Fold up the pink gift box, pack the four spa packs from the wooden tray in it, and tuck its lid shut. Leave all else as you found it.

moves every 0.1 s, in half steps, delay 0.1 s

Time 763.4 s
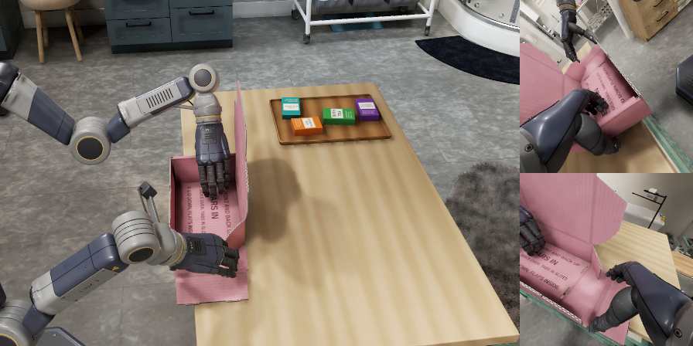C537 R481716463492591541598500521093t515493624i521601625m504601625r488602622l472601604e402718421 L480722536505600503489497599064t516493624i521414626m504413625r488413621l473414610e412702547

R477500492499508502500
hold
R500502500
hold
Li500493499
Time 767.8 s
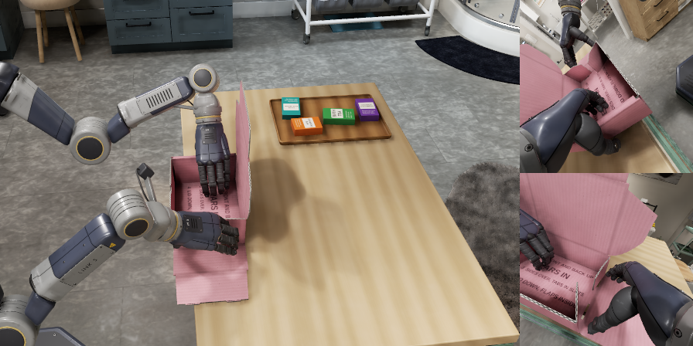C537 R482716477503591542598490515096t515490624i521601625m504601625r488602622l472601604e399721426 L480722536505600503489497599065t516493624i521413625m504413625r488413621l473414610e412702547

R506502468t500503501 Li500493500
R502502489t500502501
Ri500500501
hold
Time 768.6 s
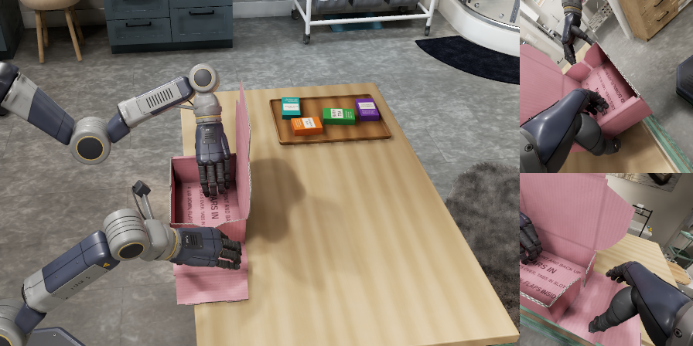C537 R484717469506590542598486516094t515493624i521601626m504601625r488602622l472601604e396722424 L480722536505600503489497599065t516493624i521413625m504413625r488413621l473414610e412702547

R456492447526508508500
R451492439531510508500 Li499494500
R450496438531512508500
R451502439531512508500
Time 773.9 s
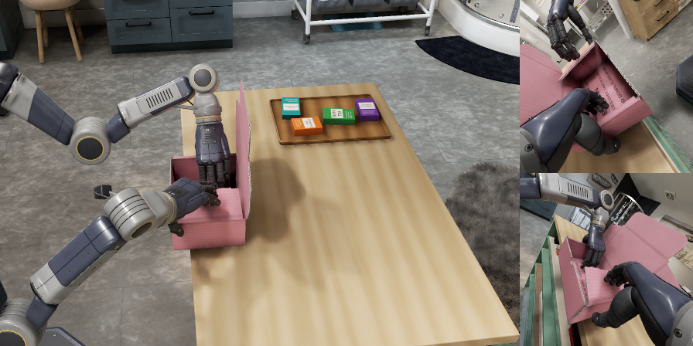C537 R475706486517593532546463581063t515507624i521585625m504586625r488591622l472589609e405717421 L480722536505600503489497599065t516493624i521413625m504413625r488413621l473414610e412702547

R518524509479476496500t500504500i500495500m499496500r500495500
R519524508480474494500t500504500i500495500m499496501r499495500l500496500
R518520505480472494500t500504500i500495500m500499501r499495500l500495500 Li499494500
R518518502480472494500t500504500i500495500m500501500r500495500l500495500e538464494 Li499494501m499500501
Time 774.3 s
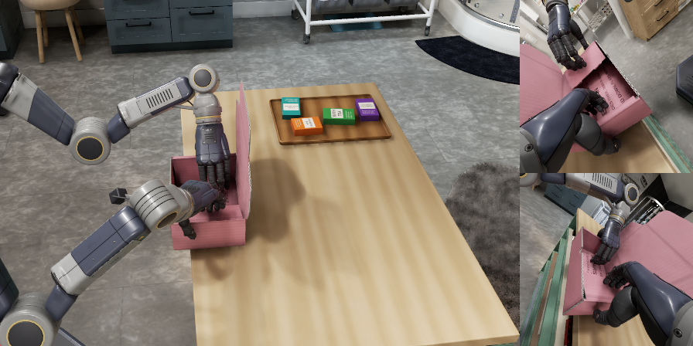C537 R480711488516597519525477594051t515512624i521578625m504580625r487584622l472582609e415709421 L480722536505600504489497599065t516493624i521413624m504413625r488413621l473414610e412702547

R519518500482472495500t500504500i500499500r500495500l500496500
R518518498482474495500t500504500i500501500m500501500r500495500l500495500
R516520498483476496500t500504500r500495500l500495500
R516522498486480496500t500504500r500495500l500495500 Li500494500
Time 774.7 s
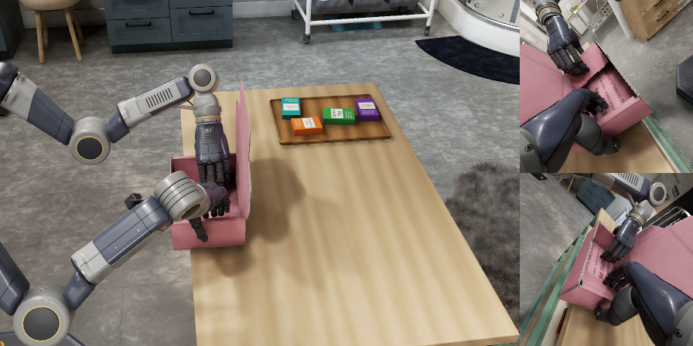C537 R483714488517598510506489599047t515516624i521577625m504581625r487579622l472577609e421704420 L480722536505600504489497599065t516493624i521413625m504413626r488413621l473413610e412702546

R516526498489484498500t500504500i499500500r500495500l500495500
R513526499491486499500t500504500i499500500r500495500l500495500
R508524498493490500500t500504500i500500501r500499500l500495500
R507520497494494501500t500504500i501500500r500501500l500495500 Lm500500499
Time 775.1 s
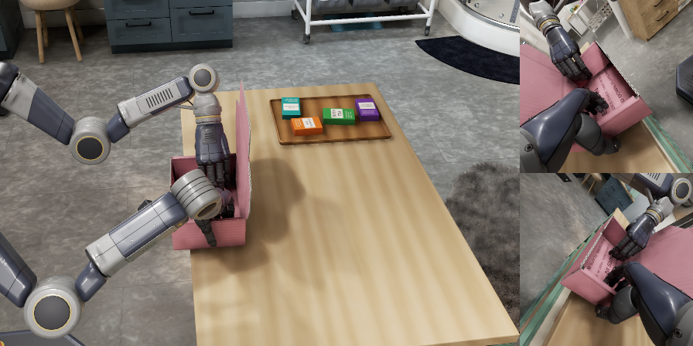C537 R486719488518598504492497600043t515521624i520578625m504581625r487573622l472570609e424700422 L480722536505600503489497599065t516493624i521413625m504413626r488413621l473413610e412702547

R508514496496496499500t500504500l500495500
R508508496t500504500l500494500
R507504497t500504500l500500499
R506502494t500504500l500501500
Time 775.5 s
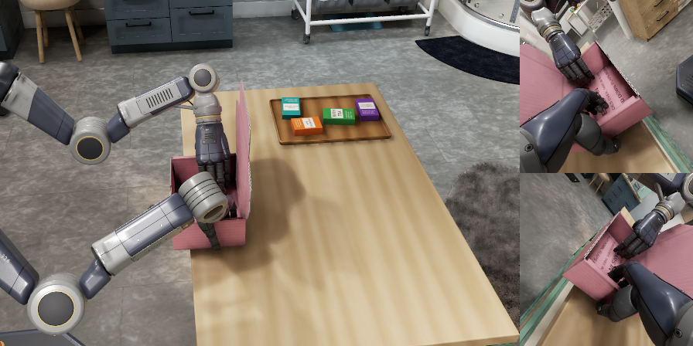C537 R487722487518598502488500599039t515526624i522579625m504581625r487574622l473565609e425699423 L480722536505600503489497599065t516493624i521413625m504413625r488413621l473413610e412702547

R507502493t499500500l499504500 Li500495500m500500501
R507502493t500512496i499492499m500496499l499510500
R507502493t502521493i499487499m500494499r500498499
R506502494t502518493
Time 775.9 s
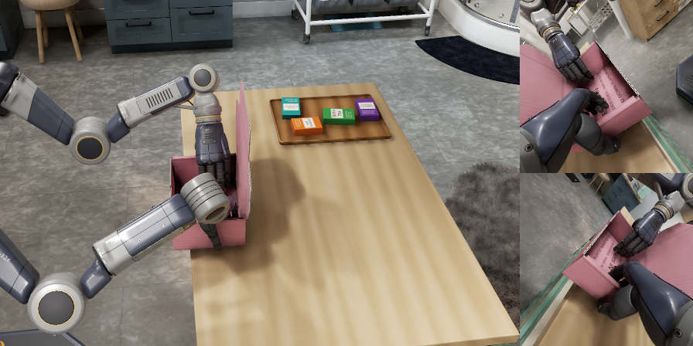C537 R488722487518598502488500599034t515530624i521579625m504580625r487575622l473570609e426699423 L480722536505600503489497599065t516493624i521413625m504413625r488413621l473413610e412702547

R505502496t501516494i500487498m500495499r500497499l501500500
Rt501516494i500485497l500498500
R504502498t501517494
R502502497t500518493i499485497m500496499r500497500 Lm500500499
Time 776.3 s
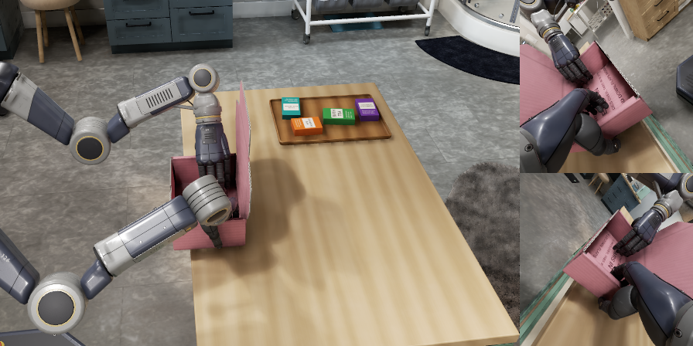C537 R489722486517598502488500599025t516536622i522575625m504575624r487573621l473574609e426699422 L480722536505600503489497599064t516493624i521413625m504413626r488413621l473413610e412702546

R503502495t500519493l500499500
Rt500519492i499484497m500495499 Ll499497499
Rt501520492i499483497r501496499l500498500
Rt501521491i499482496m500494499 Lm500500501l500498499
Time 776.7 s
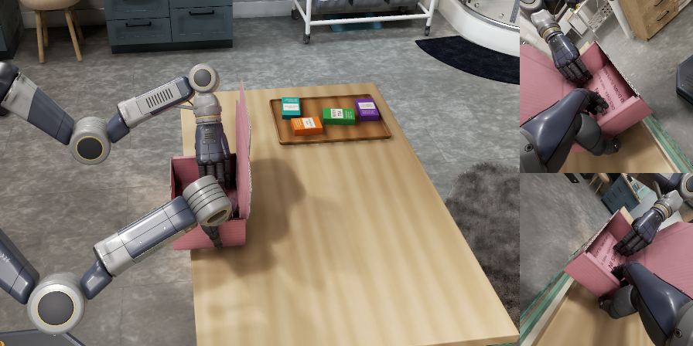C537 R489722485517598502488500599023t516537622i521575625m504575624r487573621l473573609e426699422 L480722536505600503489497599065t516493624i521413625m504414625r488413621l473413610e412702546

R503502495t501522490i499482496
Rt501523490i500482496m500494499r500496500
Rt501523490i500482496r500496500l500499500 Li500495500
Rt501524489i500482496m500494499l500498500 Ll499497499
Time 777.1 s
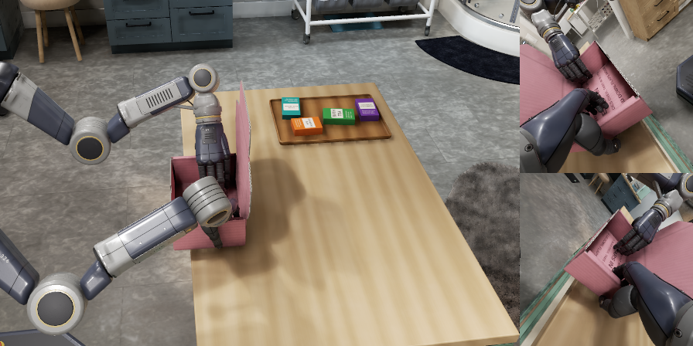C537 R489722485517598502488500599018t516539622i521572625m504572624r488571621l473572609e426699422 L480722536505600503489497599065t516493624i521413625m504413626r488413621l474415610e412702547

Rt501525488i499482495m500494499r500495499 Li500495500
Ll499497499
R501500503t501525488i499483495m500495499r500496499l500498500 Ll499497499
Lm500499499
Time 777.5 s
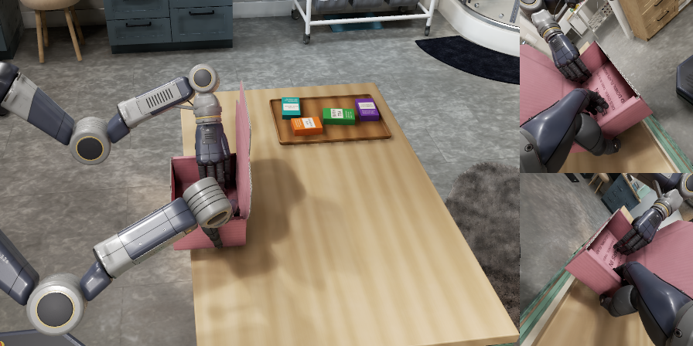C537 R489722484517598502489500599010t516542622i521567624m504568624r488567621l473570609e426699422 L480722536505600504489497599064t516493624i521414625m504414626r488413621l474415610e412702546

Rt501524488m500496499r500497500l500498500 Ll499497499
Rt502523488i500487496m500497499l500498500
Ll499497499
Rt502524488m500497499r500498500l500498500
Ri499487496r500497500 Li500493500
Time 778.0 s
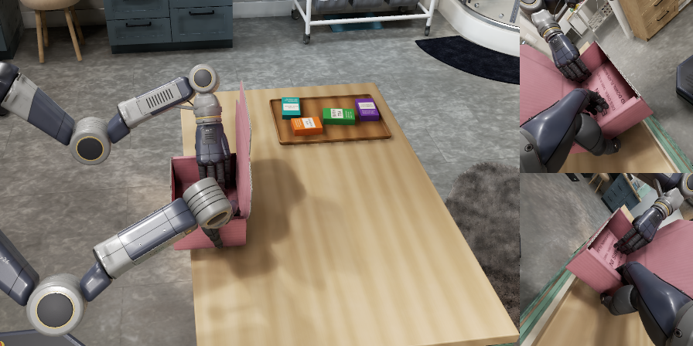C537 R489723484518598501489501599004t516545622i521563624m504564623r488564621l473566609e426699422 L480722536505600504489497599064t516493624i521414625m504413625r488413621l474416611e412702546

Rm500497499r500497499l500498500 Ll499497499
Ri499486496m500496499r500496499
hold
Li500493500
R501500506
hold
Li500493500
hold
hold
Lm500500501
hold
Rt501525487i500487496r501496499
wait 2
R501498506502500489500t500515493i500492497m500498499r500498499 Li500492501
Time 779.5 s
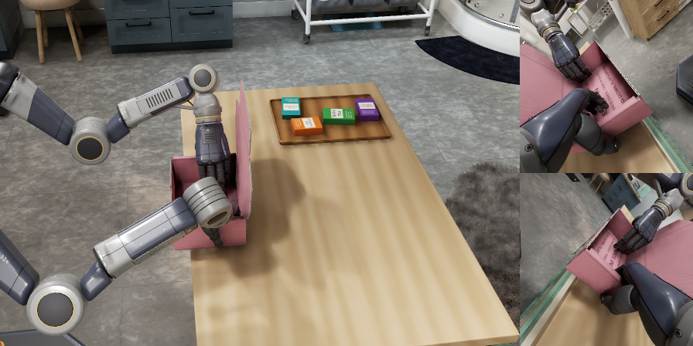C537 R489722484517598501489501599004t516544622i521562624m504564623r488563621l473565609e426698422 L480722536505600504489497599064t516493624i521414625m504413625r488413621l474417611e412702547

R501496506504500479500t500503499i500499500m500499500r500499500
R501496506504500472500t500499500i500501500m500501500r500501500l500501500 Li500492500
R503494507503500466500t500498500i499503500m500503500r500503500l500503500
R504494505504500464500t499499499m500504500r500504500
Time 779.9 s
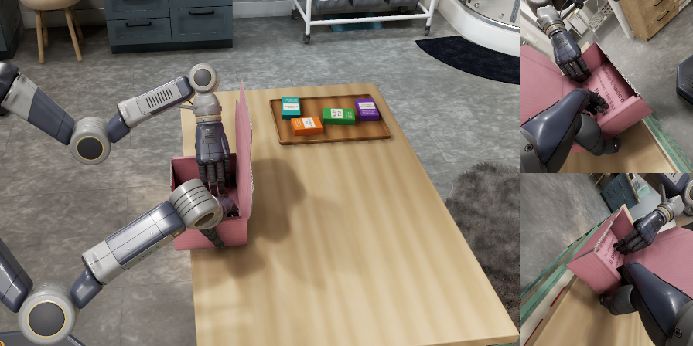C537 R490722484533594504489500599008t516541623i521564624m504564623r488564621l473566609e422702420 L480722536505600503489497599065t516493624i521413626m504413626r488413621l474417611e412702547

R502494504504500464500i500502500m500502500r500501500
R502494504504500464500i500499500m500498500r500499500e461530491
R503496502505500467500i500496500m500495500
R503498502504498469500t499503499
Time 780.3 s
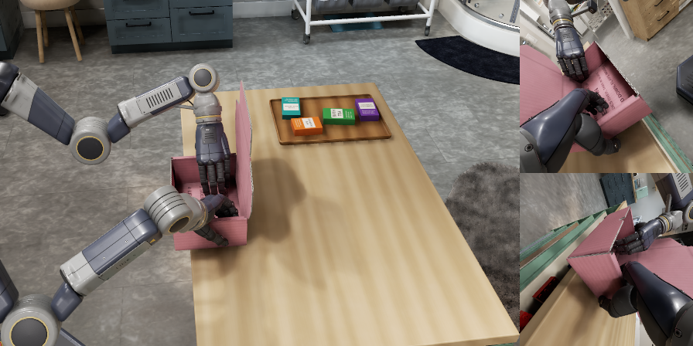C537 R492720485557582506489500599012t516538623i521565624m504566623r488566621l473568609e414709418 L480722536505600503489497599065t516493624i521413626m504413626r488413621l474417611e412702547

R503498502504498472500t499504499 Li501494499
R503500502503500478500
R504502505500500486500
R504506505500500493500t498505499
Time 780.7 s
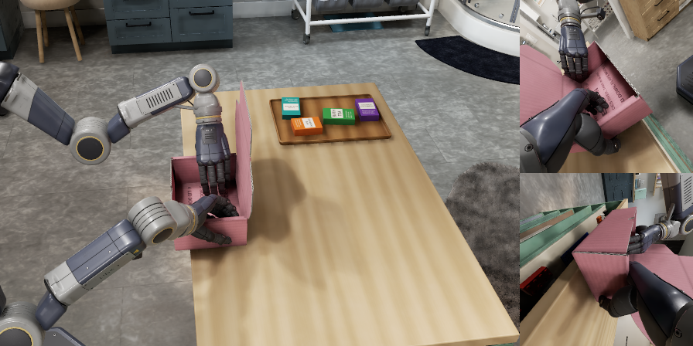C537 R493719485571570508488500599009t516538623i521562624m504562623r488565621l473568609e406715419 L480722536505600504489497599064t516493624i521413625m504414625r488413621l474417611e412702547

R503510502501500496500t498505498
R503518502t498506498
R503528502
R502536501t499506498
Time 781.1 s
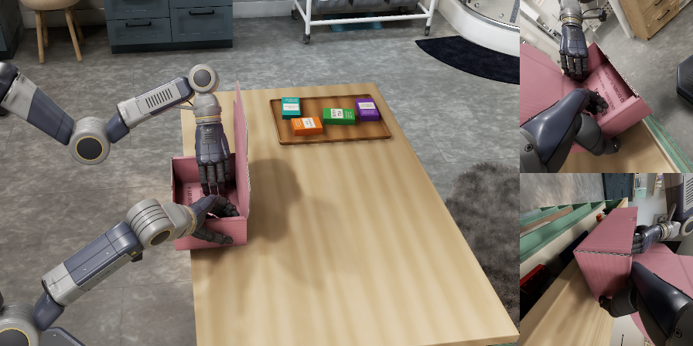C537 R493719486573568509489500599009t515538623i521562624m504562623r488565621l473568609e404716419 L480722536505600504489497599065t516493624i521413625m504413625r488413621l474417611e412702546

R502542501t500507498 Li501494501m501500500
R502548501
R502552501t502508497
R503552502t503508497
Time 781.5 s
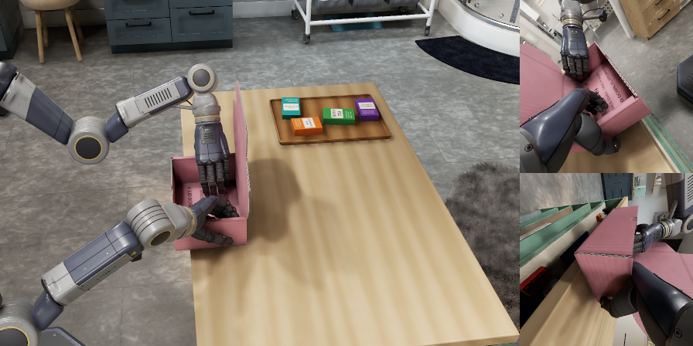C537 R493720486571570508490499599009t512538623i521562624m504562623r488565621l473568609e404716419 L480722536505600504488497599065t516493624i520413626m504413625r488413621l474417611e412702546

Rt504509497 Li502495500
Rt505509497
Rt506510497 Li503495500
R504546501t507510497
R504536501500496493500t507511497 Li503496500
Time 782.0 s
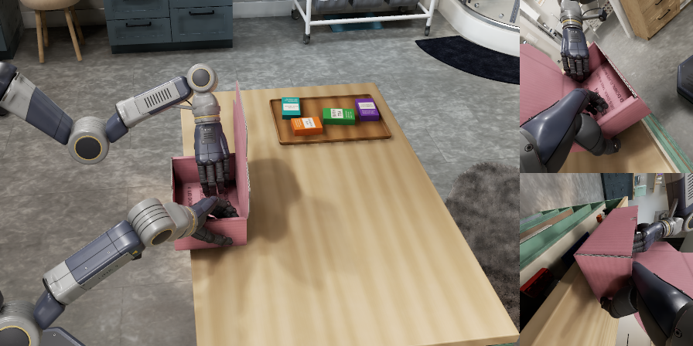C537 R493721486570571507490499600009t512538623i521562624m504562623r488565621l473568609e405716419 L480722536506600504488497599065t516493624i520413626m505413625r488413621l474417611e412702547

R503524499499498494500t507511496
R503510499502498494500t506511496 L499514497503500502500
R502500501502500494500t506511496 L498506499
R500500500 L498496499
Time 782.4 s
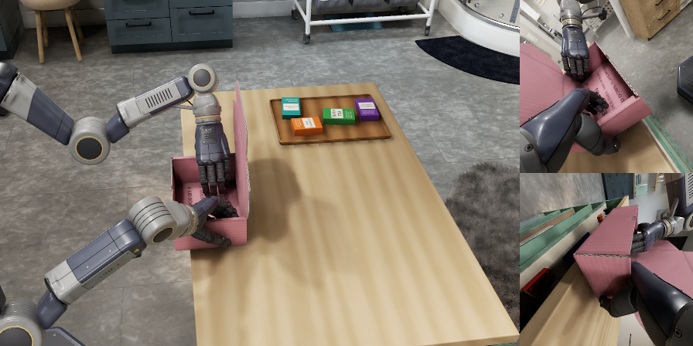C537 R493721485568573506491500600008t515539623i521562624m504562623r488565621l473568609e406715419 L480722536505600503488498599065t516493624i521413626m505413625r488413621l474417611e412702546

R499500502502498497500 L496488499503500499500
L496488499i500500499
R496502499t502509496m500498499 Li499504500
Rt501508496 Li498504500
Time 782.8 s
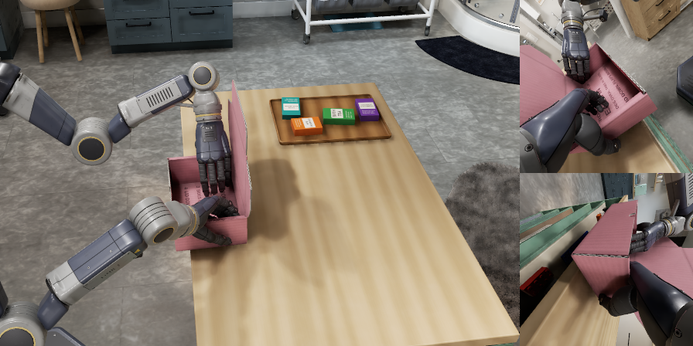C537 R493720485569572507491499600007t518542622i521563625m504564624r488565621l473568609e405716419 L480721536505600504488497599066t516493624i523410625m505413625r488413621l474417611e412702546

Rt501508497m500497499
Rt500507497i500498499m500496499
hold
L497500501
Rt500507497i500498499m501496498
Ri500497499
Rt499506498m501495499 L497500501
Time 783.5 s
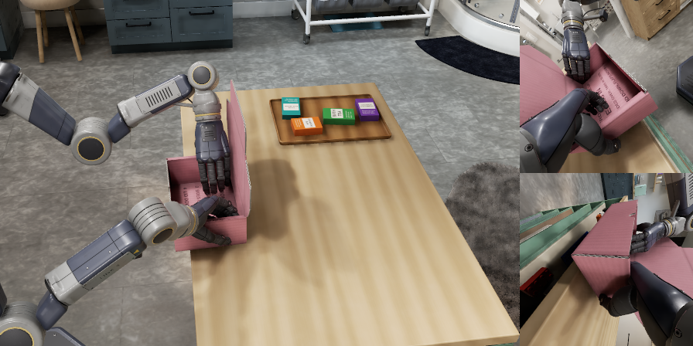C537 R493720485569572507491499600006t517542622i521563624m504563623r488565621l473568609e405716419 L480721536505600504488496599065t516493624i521413625m505413625r488413621l474417611e412702546

Rm500495499
Ri500497500m500495498
Rt499506498
Rt499502500i500501501m500500501r500495500l500495500 L497500501499500494500t499493500i500505500m499505500r500505500l499497498
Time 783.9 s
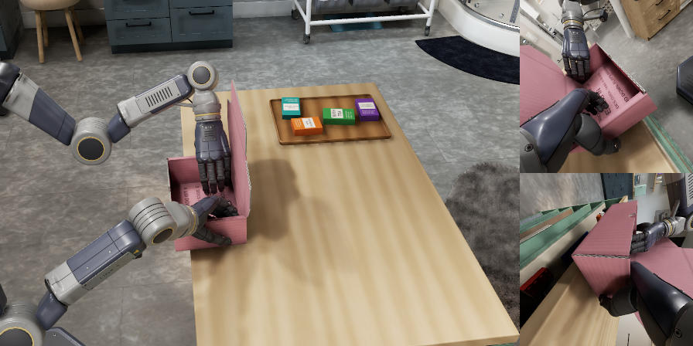C537 R493720485569572507491499600006t517541622i521562624m504562623r488565621l473568609e405716419 L480721536505600504488496599065t516493624i521413625m505413625r488413621l474417611e412702546

Rt500508497i500497499m500499500 L495498504499498490500l499497498
Rt501515494i500493498m500497500 L494498506501496484500i500505500m500505500r500505500l499497498
Rm500496499 L493498507500496481500t500496500i500505500m500505500r500505500l499497498
Rt501515494m500496499l500498500 L493498507500496478500t500496500i500505500m500505500r500505500l499497498
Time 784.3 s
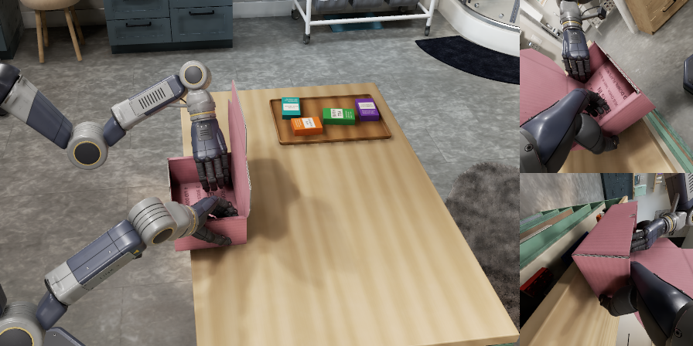C537 R493720485569572507491499600005t517541622i521561624m504563624r488563622l473564609e405716419 L480720537514599505486497599053t515486624i521419625m504419625r488418621l474417611e410705546

Ri499493498m500495499l500499500 L493498507501496477500t500496500i500505500m500505500r500505500l499495498
Rt501515494r500497499 L493500507501496477500t500496500i500505500m500505500r500505500l499492498
Rl500499500 L495500508502496475500t500496500i500505500m500505500r500505500
Rt501516493 L497502508503498473500i500505500m500505500r500505500e466526490
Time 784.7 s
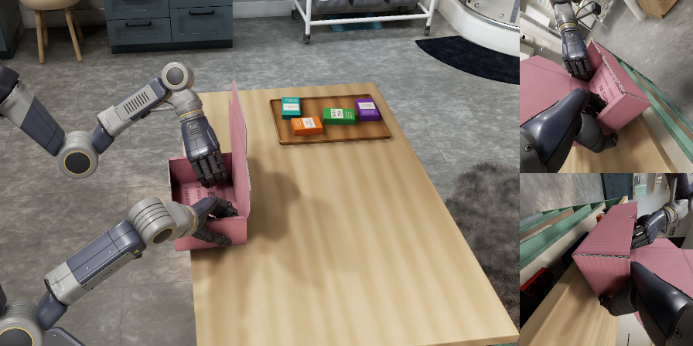C537 R493720485569572507490499600005t517541623i520561624m504562625r488563622l473563609e405716419 L479720539531595506482499598041t515482624i521425626m504425625r488425621l473413610e403711545

L500502507504500469500t500497500i500505500m500505500r500505500
L502504508505500467500t500497500i500505500m500505500r500505500
L502504508506500466500t500497500i500506500m500505500r500505500
L502502508506500466500t500497500i500506500m500505500r500505500
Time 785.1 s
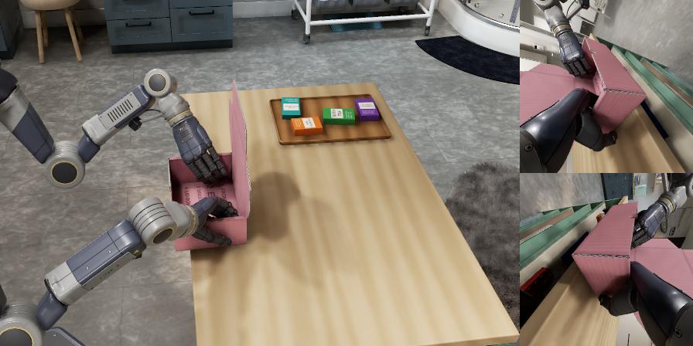C537 R493720485569572507490499600005t516541623i520561624m504562625r487563622l473563609e405716419 L480720540552585509482500598031t515478624i521432626m504432625r488431621l473409609e394717544

L500502507505500470500t500497500i500506500m500505500r500504500
L501502506505500477500t500497500i500506500m500505500r500505500
L501502503503500485500t500497500i500506500m500505500r500504500
Lt500497500i500506500m500505500r500505500
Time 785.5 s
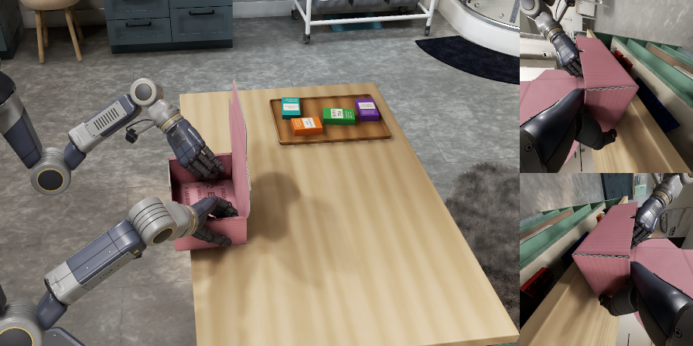C537 R493720485569572507490499600005t516541623i520561624m504562625r487563622l473563609e405716419 L482720542568572513482500598020t515474624i521440626m504439625r488438621l473409609e384723544

L499500502501500498500t500497500m500505500r499505500
Lt500497500i500501499m500506499r499505500
Lt500496500m500500499r500505500
R500500500 Lt500496500r500501500
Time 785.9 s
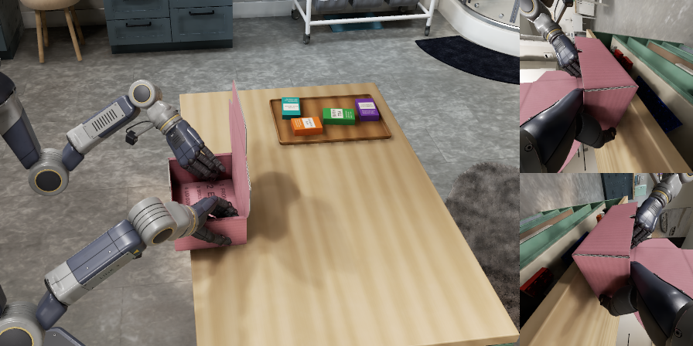C537 R493720485569572507490499600005t516541623i520561624m504562625r487563622l473563609e405716419 L482720542569571513482500598014t515471624i521442626m504443626r487442622l472410609e384723544

R500498500 L499496504t500496500m500499500
R500492500 L499492504t500496500r500500499
R498486499m501495498 L499486502
R493482496 L492484497t500497500
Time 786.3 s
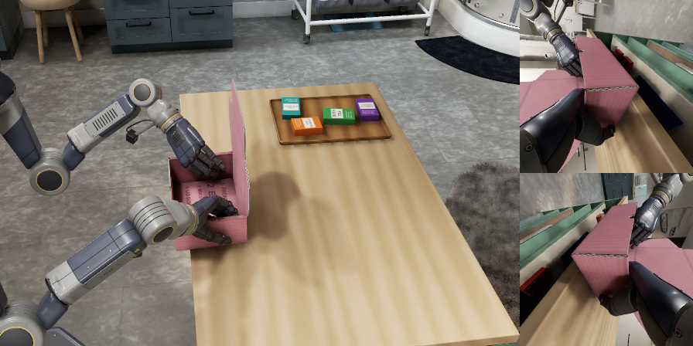C537 R493720486569572507490500600005t516541623i520561625m504562625r487563622l473563609e405715419 L482719542569571513482500598010t515466624i521441625m504441626r487441622l472409609e384722544

R482482491501502498500 L484484492500502500500t500497500r500501500
R471484486501504498500 L477486487500504500500t500497500
R466486482 L472486484498504499500t499499500
R466488482500504500500 L472488484500504500500t500494498i500504499m500503499r500502499
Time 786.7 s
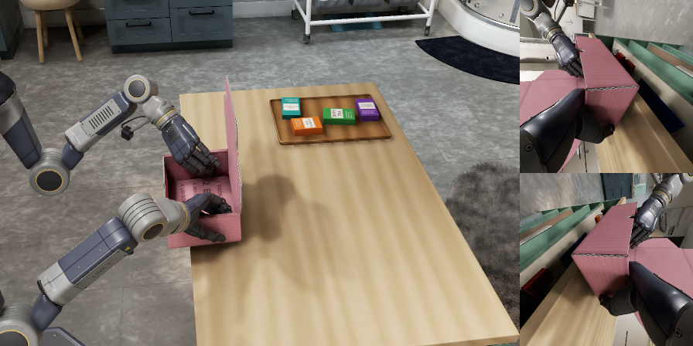C537 R488716483570571506492499600005t517541623i520561625m504562625r487563622l473563609e402717419 L478716539569571511484500599008t515464624i521441625m504441626r487441622l472409609e383723544

R471490486 L477490487500504500500t501486495i500508498m500506498r501503499l500501500
R479494491502504501500 L484494492t502481492i499511496m501507497r501504498
R491496496 Ll500501500
Lt502482493i499511496m501507497l500502501
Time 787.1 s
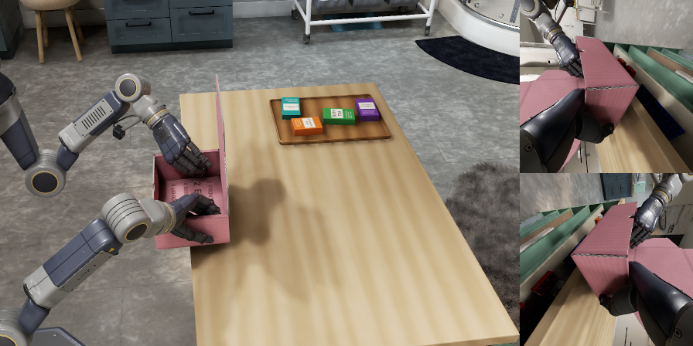C537 R484715481570571505494499600005t517541623i520561625m504562625r487563622l473563609e399719419 L475714537570571510486500599005t515462624i521443625m504442625r488442622l472411609e382723543

R498498499500500500500 Lm500507497r500503499
hold
Ll501499500 B501502498
B503509493
